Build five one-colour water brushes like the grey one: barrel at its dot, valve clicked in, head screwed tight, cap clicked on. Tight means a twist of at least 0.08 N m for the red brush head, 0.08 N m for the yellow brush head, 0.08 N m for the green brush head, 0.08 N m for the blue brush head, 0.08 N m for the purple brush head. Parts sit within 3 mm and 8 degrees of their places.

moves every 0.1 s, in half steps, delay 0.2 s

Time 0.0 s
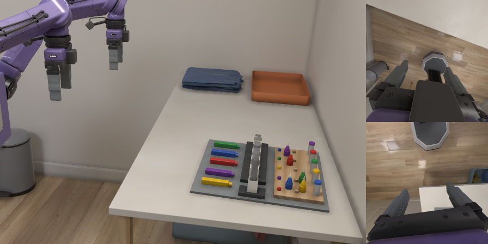C523 R418600537500600500502500600094e367570475 L444604627500600500498500400094e371572663

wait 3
R500502500e504494494 Le500492506
Re506488492 L500502500e500486510
Re508482488 Le500480514
Re508480486 Le500480516
Re508478486 Le503476518
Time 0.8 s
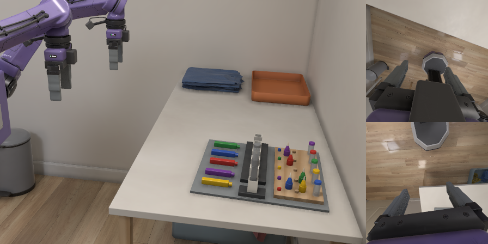C523 R418601537500600500502500600094e367570475 L444604627500600500498500400094e371571663

Re510476484 Le503474518
Re510472484 Le503470520
Re510470484 Le503468520
Re510468484 Le503466520
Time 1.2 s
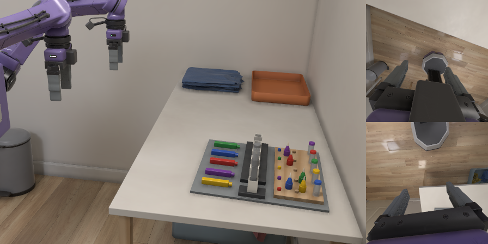C523 R418601537500600500502500600094e368566472 L444604627500600500498500400094e372567666

Re512468484 Le505466518
Re512468484 Le505466518
Re512468486 Le505466518
Re510466488 Le504466516
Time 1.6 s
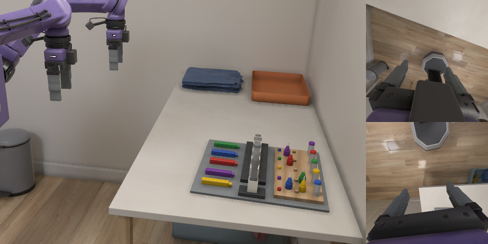C523 R418601537500600500502500600094e370560469 L444604627500600500498500400094e372561670

Re510466488 Le504466514
Re510466490 Le504466514
Re512468490 Le506466514
Re510470490 Le506468512
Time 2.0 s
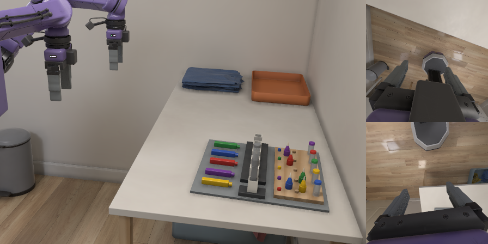C523 R418601537500600500502500600094e372555467 L444604627500600500498500400094e373555672

Re510474492 L500498500e504472510
Re508478494 Le504478508
R500498500e506482496 Le504482506
Re504484496 Le502484504
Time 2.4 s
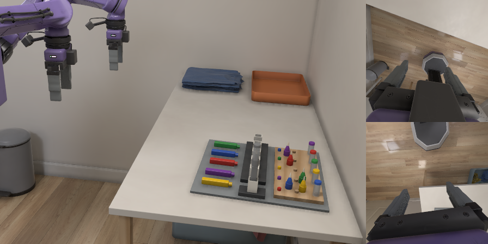C523 R418601537500600500502500600094e374548465 L444604627500600500498500400094e375549675

hold
L500498500
hold
hold
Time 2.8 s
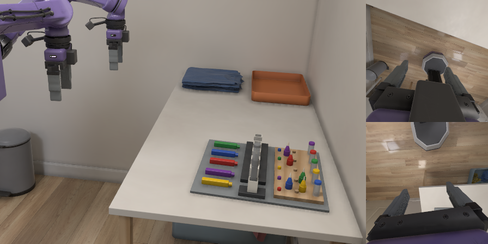C523 R418601537500600500502500600094e375546465 L444604627500600500498500400094e375547675

B500500501
B502500506
B505500516
B509500530
R502500504 L502502504 B512500542
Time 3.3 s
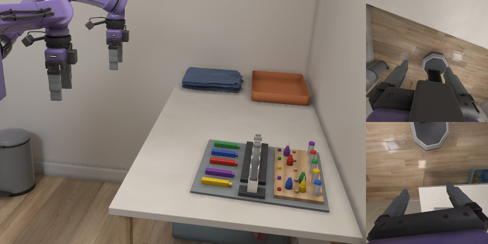C523 R419601537500600500501500600094e375546465 L443603628500600500499500400094e375547675

B515501552
L498500504 B518501561
L498498502 B520501569
L498498502 B522502576
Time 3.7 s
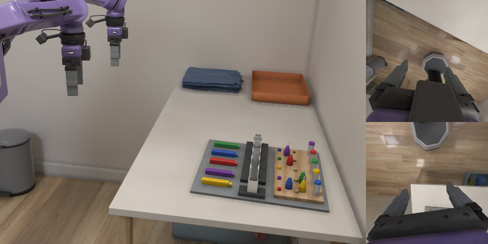C523 R427601550500600500489500599094e390546472 L441604643500600500511500401094e368547681

R500500502 B523502582
B525502585
B525502585
B525502586
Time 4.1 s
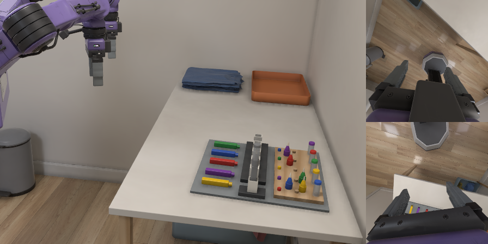C523 R437601575500600500468500595094e417546490 L431603668500600500532500405094e352547690

B525502584
B524502580
B522502575
B520502569
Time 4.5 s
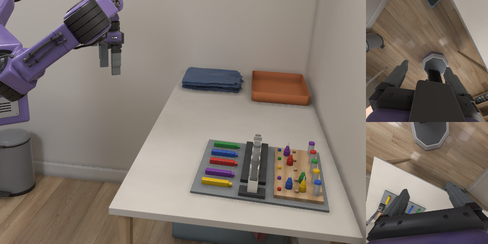C523 R443601607500600500445500583094e448546523 L412603696500600500555500417094e328547696

B518501560
B515501551
R500498496 B512501541
L502500496 B509501530
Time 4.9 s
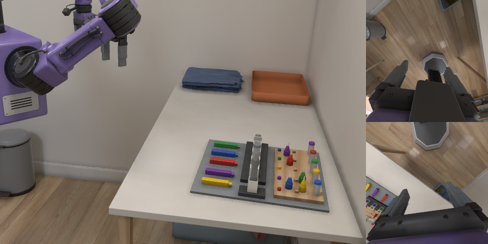C523 R442601627500600500432500574094e459546543 L397604710500600500568500426094e316547697

R500498496 B505501517
R502500496 L504500496 B503501505
B509500492
B521500477
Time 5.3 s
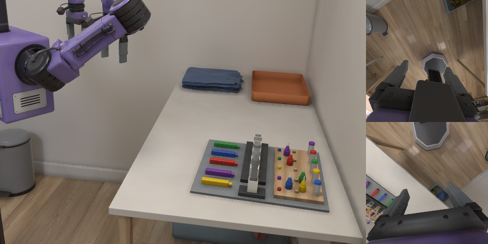C523 R440601636500600500427500568094e465546556 L390604716500600500573500432094e308547696

B535499462
R510504508 L510506508 B547498448
R512504506 B557497437
L510502502 B564496431
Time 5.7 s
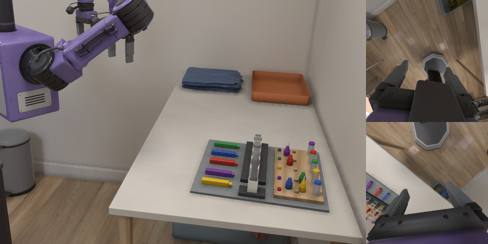C523 R449600636501600500432500573094e468546555 L404603718501600501569500427094e319547703

B569496427
B570495425
B569495426
B565495429
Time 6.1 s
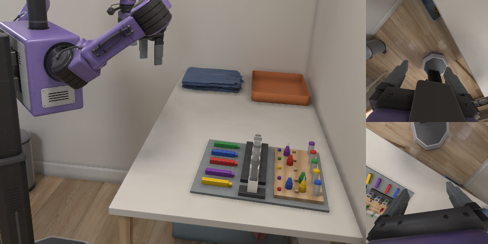C523 R481600633500600500448500586094e483546549 L455604723500600500552500414094e371547727

B559496438
L496496496 B550497448
B538498461
B525499475
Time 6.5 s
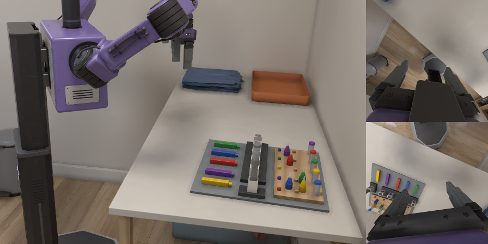C523 R504601626500600500463500593094e490546543 L493604719500600500537500407094e406547735

L490496500 B512499488
R490496502 L490496502
hold
hold
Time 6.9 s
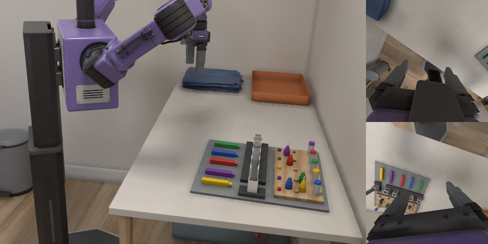C523 R513601622500600500469500595094e495546539 L507604715500600500531500405094e426547738

hold
hold
hold
hold
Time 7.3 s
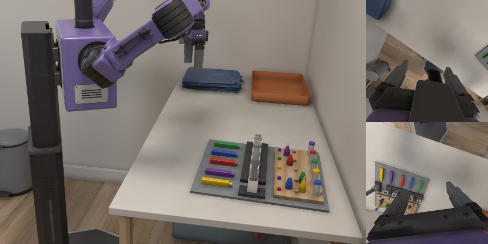C523 R512600622500600500469500595094e495546540 L507603716500600500531500405094e426547738

hold
R508510492498504504460 B500500500
R520526483498508508460
R537554471496516514460
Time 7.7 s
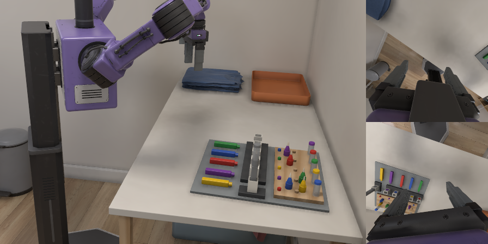C523 R512600622500600500469500595094e495546540 L507603716500600500531500405094e426547738

R551574460497520520475
R559594452495526524500
R562602448495528526500
R563608450495528528500
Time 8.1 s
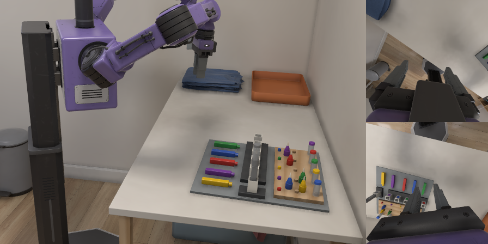C523 R520612616489599498480499598034e498552538 L507603716500600500531500405094e426547738

R563608450497528528500
R563608452499528528500
R563608452499530528500
R561608454501530528500
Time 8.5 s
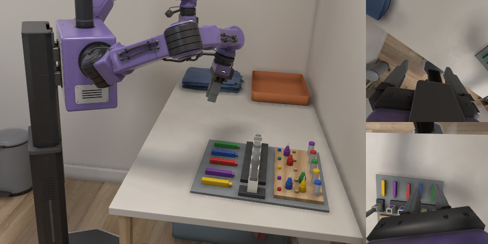C523 R531631607471596500497500600034e503562537 L507604716500600500531500405094e426547738

R561608456501528526500
R557604458503526522500
R553598462503520518500
R543580469502514512500
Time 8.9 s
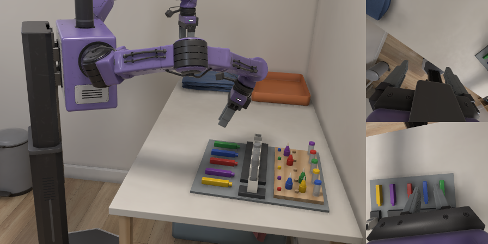C523 R540647600457590505513500599034e507571539 L507603716500600500531500405094e426547738

R531558479502508506500
R516530490
R506512498
hold
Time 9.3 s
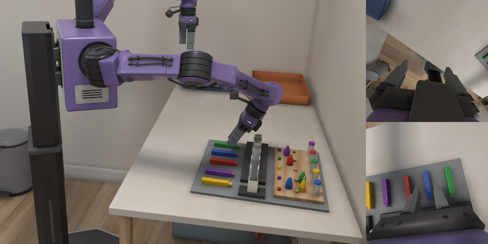C523 R547661595451586511521500598034e511580544 L507604716500600500531500405094e426547738

hold
hold
hold
hold
R500522500
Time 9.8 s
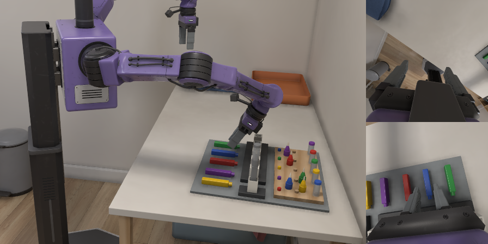C523 R548662595452587511521500598034e511581544 L507604716500600500531500405094e426547738

R500542502498500502500
R500556502
R502548502
R502532500
R500516500500500500466
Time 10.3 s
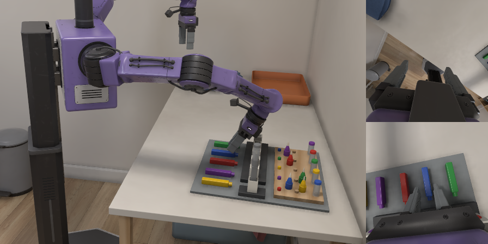C523 R548667595451586510521501598034e512585546 L507603716500600500531500405094e426547738

hold
R498502500
hold
R500500500500500498500
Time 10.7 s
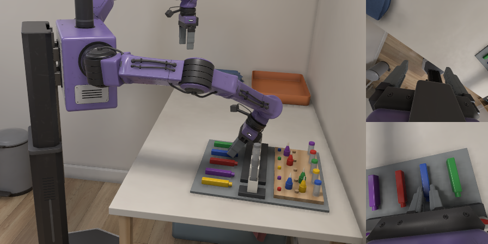C523 R548671595450586510521501598017e512587548 L507603716500600500531500405094e426547738

R502494498500500492500
R506484494497500482500
R514468484493500464500
R519452473488500448500
R525442465486500432500
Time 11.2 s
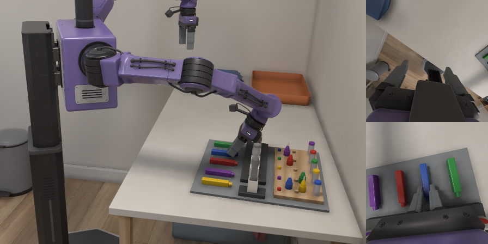C523 R548670595454588510521500598017e512585545 L507604716500600500531500405094e426547738

R529438459484498422500
R533436457484498416500
R535434455482498417500
R535432453482500417500
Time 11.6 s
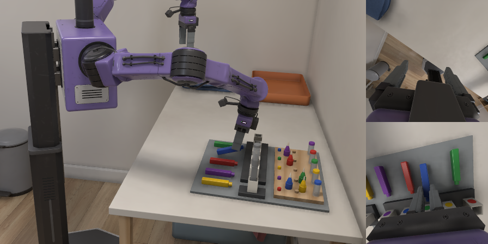C523 R552662589489599502521500598017e505575532 L507603716500600500531500405094e426547738

R535432451482500417500
R534432449482500417500
R534436447482500417500e457512451
R532450445484500422500
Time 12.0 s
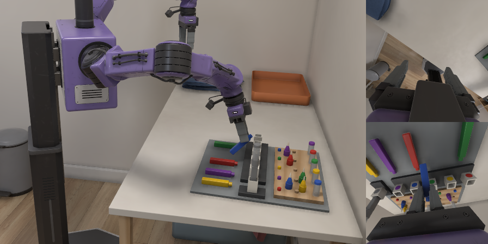C523 R558650581538592492521500598017e494569520 L507604716500600500531500405094e426547738

R528470447486502430500
R521492457488502448500
R515506470491502464500
R508510484495500482500
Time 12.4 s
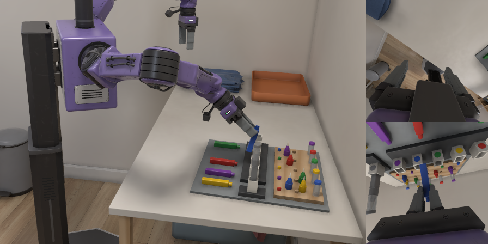C523 R564640571578560484521500598017e487573511 L507603716500600500531500405094e426547738

hold
hold
hold
hold
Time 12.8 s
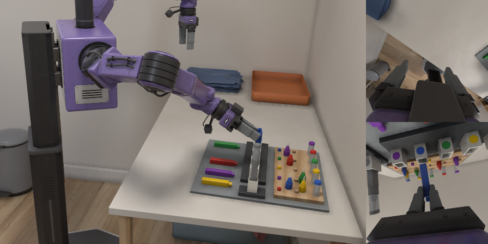C523 R565642568585550482521500598017e487575511 L507604716500600500531500405094e426547738

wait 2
R498504502
R496508502
R496520502
R498530502
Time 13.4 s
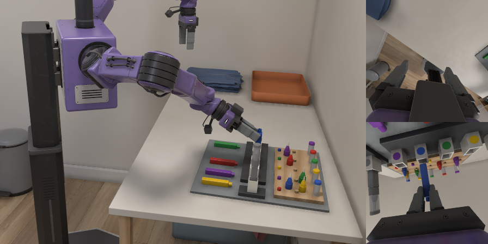C523 R565642568585550482521500598017e487575511 L507603716500600500531500405094e426547738

R500546502
R500554502
R500550500
R500536500
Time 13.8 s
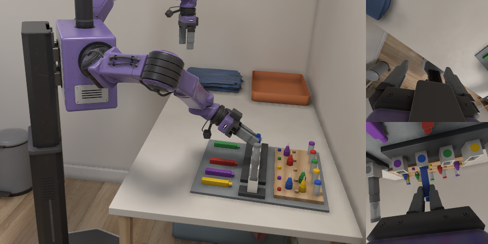C523 R565648568585550482521500598017e489575513 L507603716500600500531500405094e426547738

hold
hold
hold
hold
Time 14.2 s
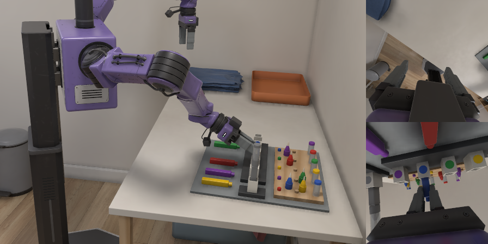C523 R565653568585550482521500598017e493576516 L507603716500600500531500405094e426547738

R500502500500500502515
hold
hold
hold
R498498500502500502500
